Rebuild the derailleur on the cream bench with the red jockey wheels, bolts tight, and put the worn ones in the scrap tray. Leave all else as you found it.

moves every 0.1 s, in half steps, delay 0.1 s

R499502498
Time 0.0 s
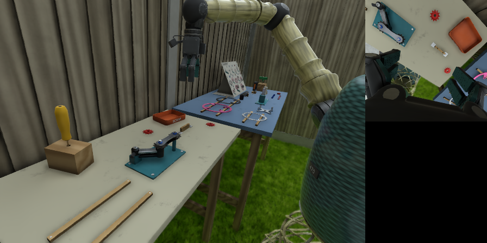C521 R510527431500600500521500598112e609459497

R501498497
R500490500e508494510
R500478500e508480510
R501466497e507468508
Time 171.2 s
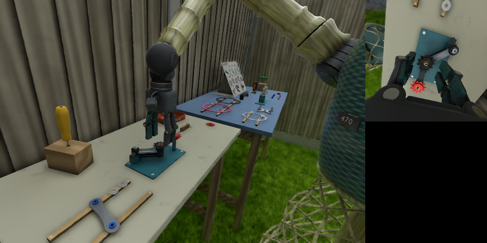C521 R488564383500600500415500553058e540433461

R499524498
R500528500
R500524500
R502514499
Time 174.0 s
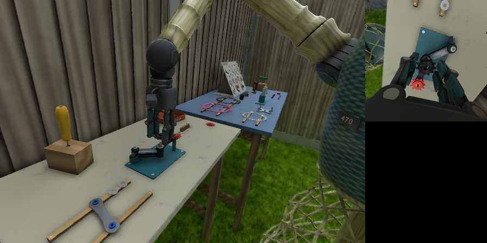C521 R487560385499600500416500554045e543431464

R498490597501506498500e546506570
R496514604502506499500e542516571
R498524603502506499500e539522566
R500528602e538524562
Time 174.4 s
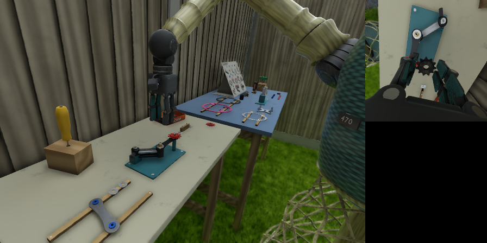C521 R487556404500600500418500557045e553432479

R498530603502504501500e539524559
R496530604502506501500e538526557
R498528603500506500500
R497528601500504500500
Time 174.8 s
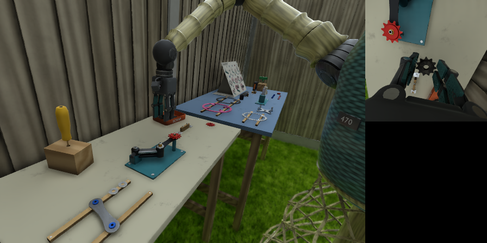C521 R486562427500600500420500561045e562439493

R497530601502504499500e538530549
R497530601502506499500e537532547
R498530603e539532545
R498528603502504501500e537532541
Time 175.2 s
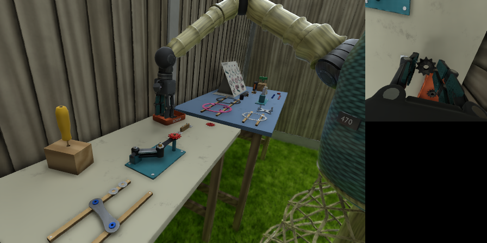C521 R485568450500600499423501564045e570446505

R499528599502506501500e534530538
R498522582e528524529
R498516557502502499500e518516518
R499508530502502499500
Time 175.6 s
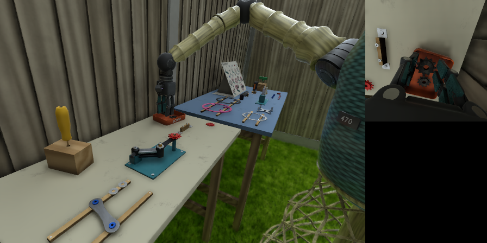C521 R484574472500600499425500566045e578453513

hold
hold
hold
R501518498
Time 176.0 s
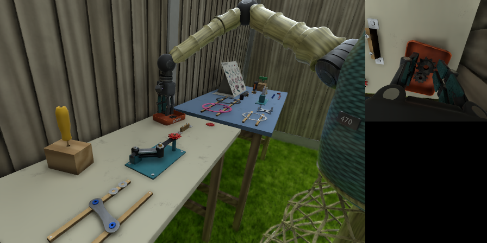C521 R484575476500600500425500567045e578454514

R501536498
R499540498
R499534498
R502524499
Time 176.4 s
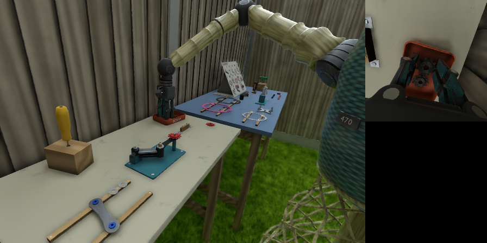C521 R484581476501600500425500567045e576456514

R502516499
R499508498
hold
hold
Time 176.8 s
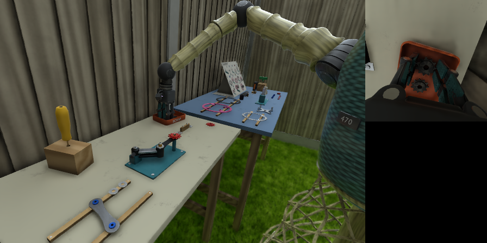C521 R484584476500600500425500567045e574457513

hold
hold
R502500499500500500511
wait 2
R499500498
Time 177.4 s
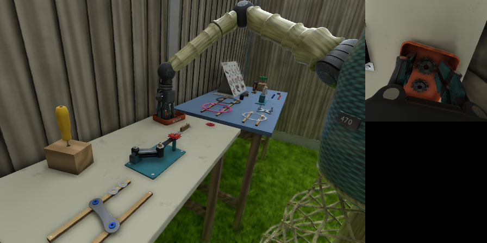C521 R484584476500600500425500567056e574457513

hold
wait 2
R499474498e517494507
R506446498e533484511
R532444495500498500500e549480517
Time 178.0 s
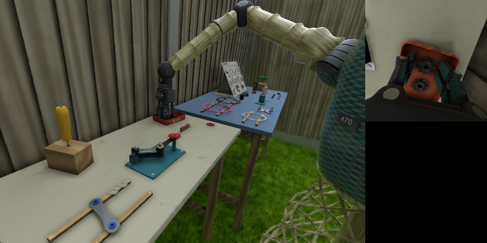C521 R484582476500600500425500567056e575457514

R560458492500496500504e566484524
R580476488500492500500e576494531
R595490488500490500500e581504534
R600498486499490498500e584512535
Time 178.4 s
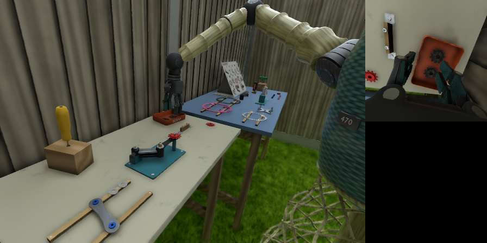C521 R496572474499600500423499564060e589454519

R600502486499492498500e583518533
R598504487501492498500
R594504486501492498500e564472504
R586504487499492498500e548446486
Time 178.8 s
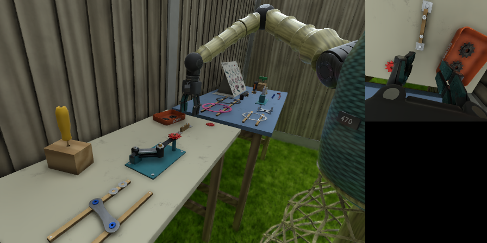C521 R517572472499600500419499558060e608457527

R576506488499492498500e529426470
R570508489501492498500e506406452
R560516492e494414452
R546520494499498498500e489442464
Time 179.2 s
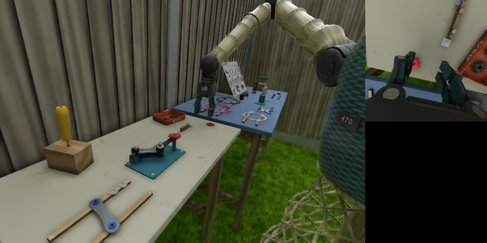C521 R535573470499600500415499553060e614442521

R526514496e494470479
Re500490494
R500502500
hold
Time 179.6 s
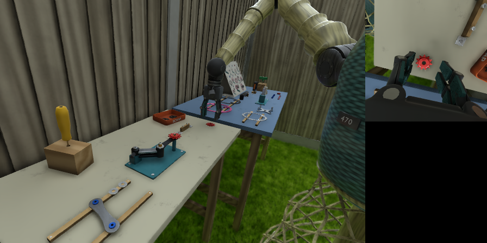C521 R541575469500600500415500553060e613434516

hold
R502504499
R507524502e470478478
R512544507e439460456
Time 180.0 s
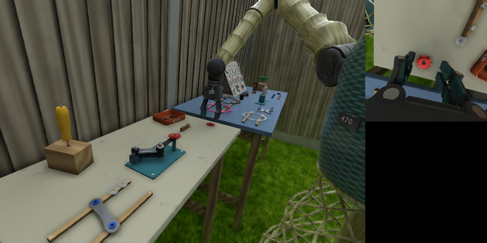C521 R541575469500600500415500553060e613434516

R509548503e430464454
R504538501e438478462
R502522501e464488477
R502508499e491494492
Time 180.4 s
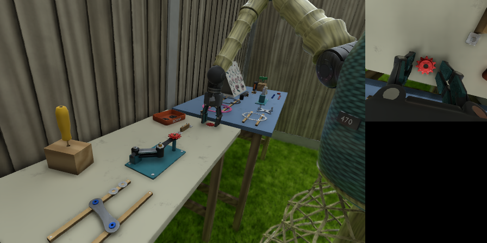C521 R543585470500600500415500553060e598428507

Re504498499
hold
R500500500500500500478
hold
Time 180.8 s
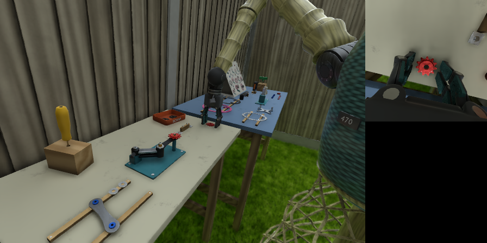C521 R543585470500600500415500553060e597427506

R499502498
hold
hold
hold
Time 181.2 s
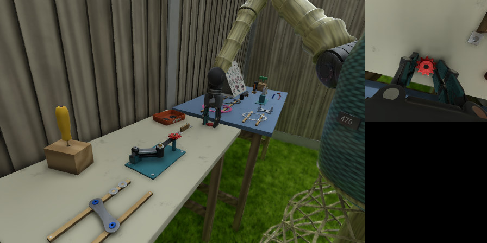C521 R543585470500600500415500553045e597427506

R499478496502498499500e509474483
R495454489e505444455
R479440467504500499500e494442445
R463442440503500497500
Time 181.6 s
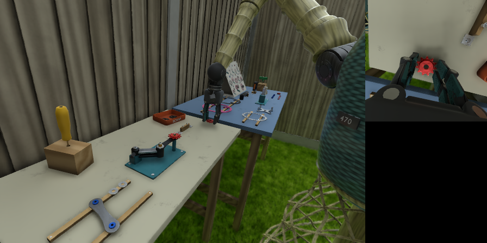C521 R542579469500600501415500552045e598422501

R452454425503500497500
R448468419503500497500
R445474414503500497500e441484449
R444476412503500497500e441490451
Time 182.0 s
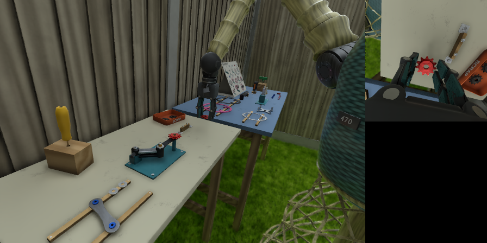C521 R532569452503600505415500552045e589414489

R445478414504500499500e442490447
R445480414502500499500
R445480414501500498500
R444478412501500498500
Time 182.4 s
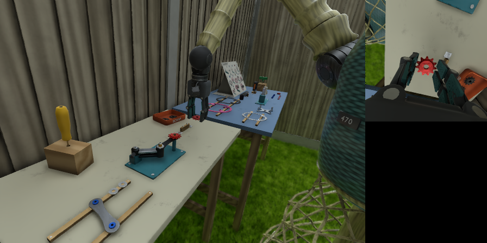C521 R520563433505600508415500552045e575411476

R444478412504500499500e451498442
R445478414504500499500e453500443
R445478416501500498500
R445478416501500498500
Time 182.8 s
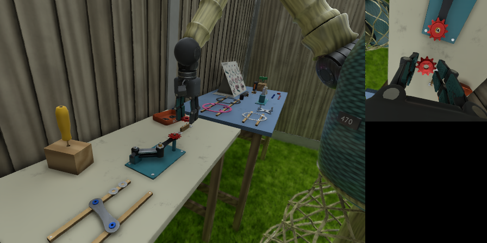C521 R508558414507599511415500552045e563410461

R445480416504502499500
R445482414504502499500e458508437
R447492416503500497500
R450504423503500497500
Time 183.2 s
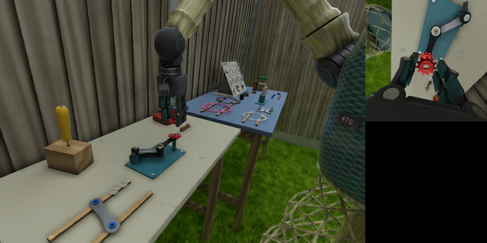C521 R496553395509599514415500553045e553411447

R458524437504500499500
R470540450504500499500
R483548472
R493544490
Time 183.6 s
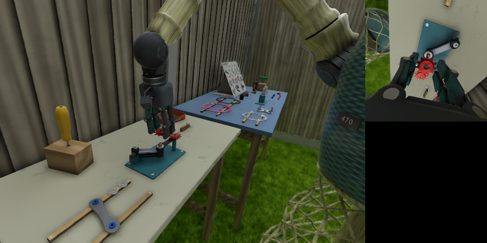C521 R488559382511598518415500553045e542417432

R498534499500500500500e484518496
R500524500
hold
hold
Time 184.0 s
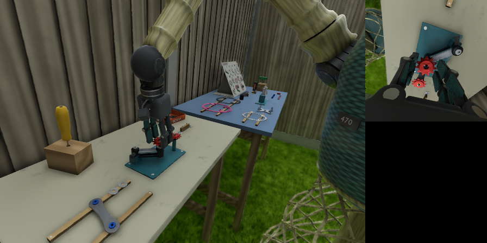C521 R487566381511598518415500553045e538422429

hold
hold
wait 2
R500504500
R500506500
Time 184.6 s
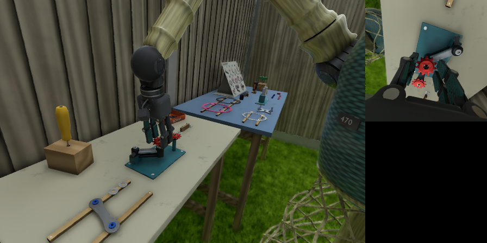C521 R487566381511598518415500553045e538421429

R500508500
R500508500
R502508499
R502508499
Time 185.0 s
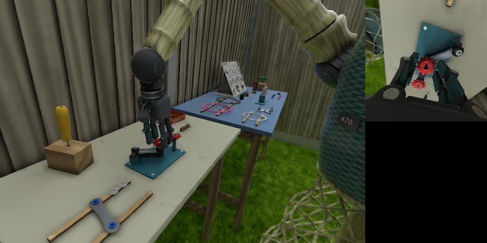C521 R487567381511598518415500553045e537422429

R500508500
hold
R500504500499500502500
R502504501495500504500
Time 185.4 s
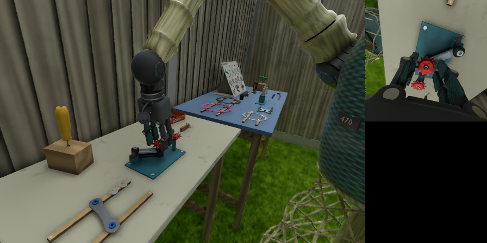C521 R487568382511598518415500553045e537423428

R502504501488500508500
R503506503481500512500
R503508503479500513500
R503510503482500510500
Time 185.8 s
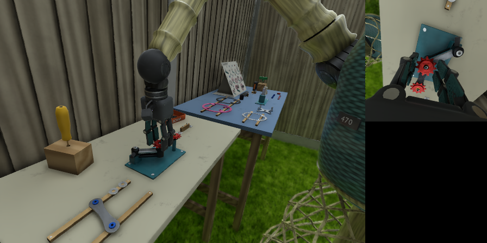C521 R487568382505599509415500553045e539421434

R501512502489500505500
hold
R502508499
R502506499500500500504
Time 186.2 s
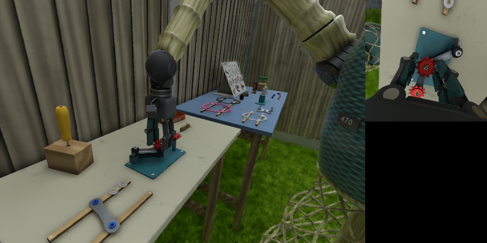C521 R488569382500600500415500553045e541421440

hold
hold
R500506500
R500506500500500500500
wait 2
R500504500
R500502500500500500510
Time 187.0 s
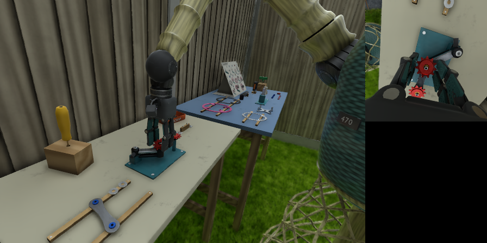C521 R488569382500600500415500553045e541421440

R500502500500500500509
hold
hold
hold
hold
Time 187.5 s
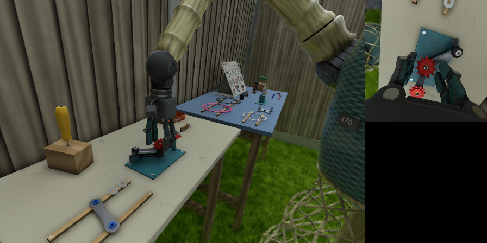C521 R488569382500600500415500552054e541421440

R502490499
R502478499
R500476500
R500482500e508494514
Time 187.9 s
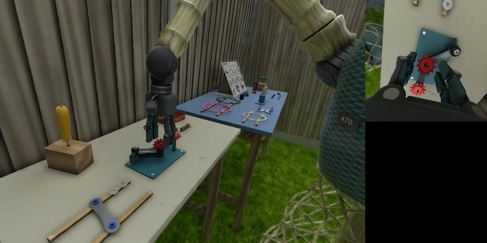C521 R488566382500600500415500553054e542420441

hold
hold
R500502500
R500500500500500500462
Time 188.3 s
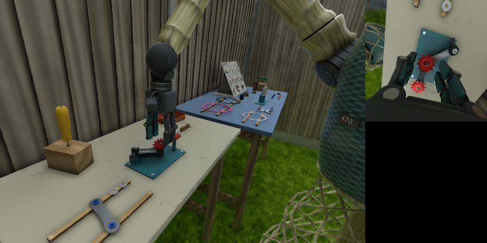C521 R488564382500600500415500552054e543419443

hold
hold
hold
hold
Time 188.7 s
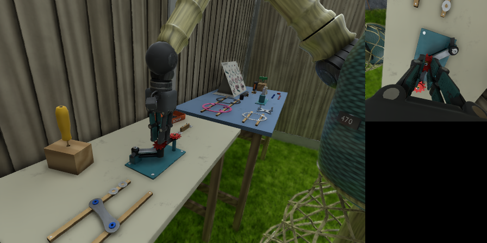C521 R488564383500600500415500552016e543419443

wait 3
R500510500
R500518500
R499518498
R499512498
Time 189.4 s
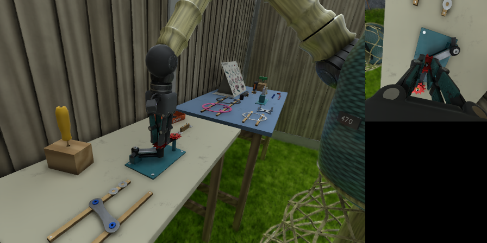C521 R488566383500600500415500552016e542420442

R499516498
R499512498
R502506499
hold
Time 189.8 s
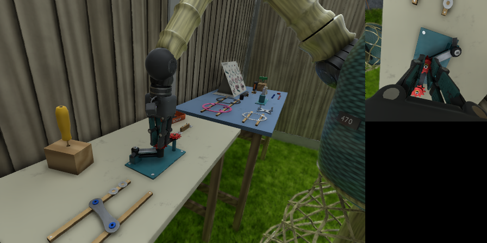C521 R487568383500600500415500552016e541421441

hold
hold
R500498500
R500492500500500500538
R499488498
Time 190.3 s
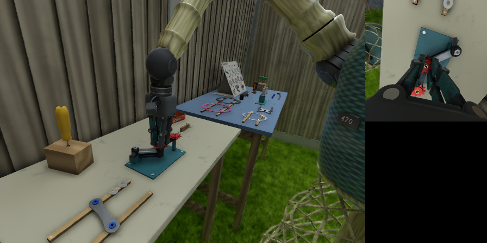C521 R488567383500600500415500552016e541421441

R501488498
hold
R500498500
hold
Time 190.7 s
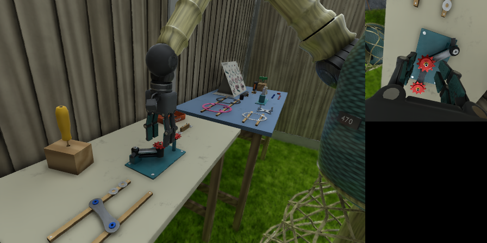C521 R488565382500600500415500552054e543420442

hold
hold
hold
R499480498502500499500
R496460495504500499480
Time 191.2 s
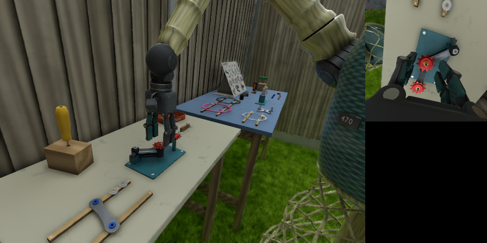C521 R488565383500600500415500552054e543419442

R484464476509500495500
R469484453515500489500e472512442
R457500442523500485500e454526411
R455506441528500483500e449532392
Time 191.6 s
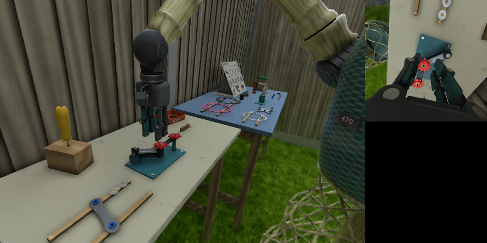C521 R483558376506599509415500552034e542418436

R454506432530500483500
R450512425528500481500
R451520427528500481500
R453526435530500482500
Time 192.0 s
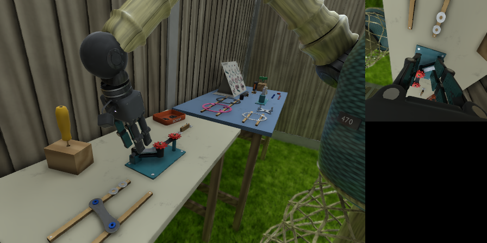C521 R472559360520593530415501553034e530428410

R460532445529500485500
R467538454527500486500
R476544468521498487500e472584427
R483548478518498490500e477576446
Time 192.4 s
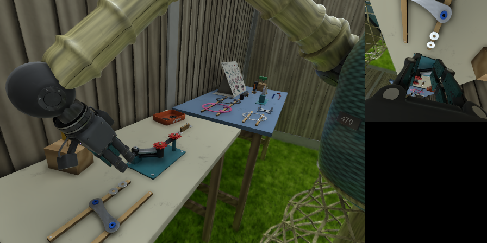C521 R464566348531582549415501553034e521447385

R490542488514500492500
R498534492513500494500
R499526498510500497500
R500518500
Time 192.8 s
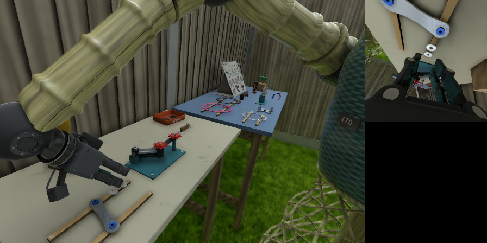C521 R462574346536574557415500553034e518461375

R501510502502500499500
hold
hold
hold
R500514500
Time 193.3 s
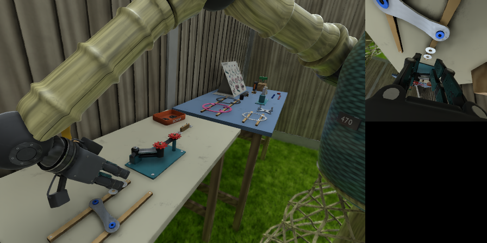C521 R462576346536573558415500553034e517464373

R500524500
R500526500
R501518502
R501510502
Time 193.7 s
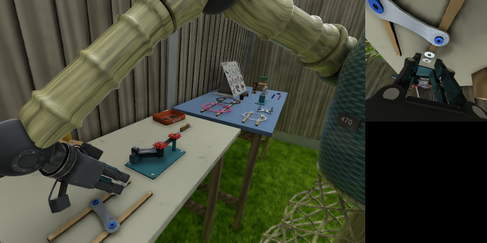C521 R462580346536573558415500553034e516466373

R500504500
hold
R500502500500500500487
hold
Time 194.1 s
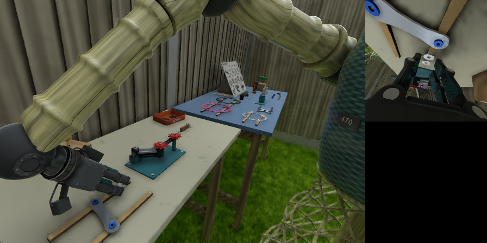C521 R462581346536573558415500553034e516467373

hold
hold
hold
hold
R502484499
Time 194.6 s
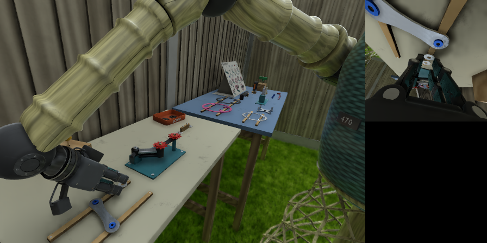C521 R462581346536573558415500553023e516467373

R503462503
R511438515
R524426530e520424538
R536430550
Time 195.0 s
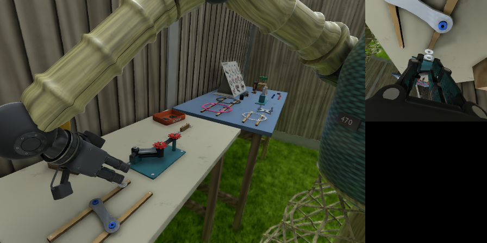C521 R464571348536573558415500553023e518460374

R547444565
R552458576499500498500
R555470579
R555480579e527438563
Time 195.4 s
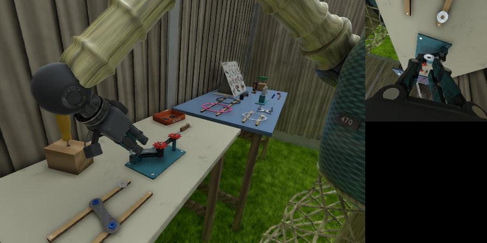C521 R474559363535573558415500552023e524442386

R554486576e525446561
R550496568
R542508556
R528522537
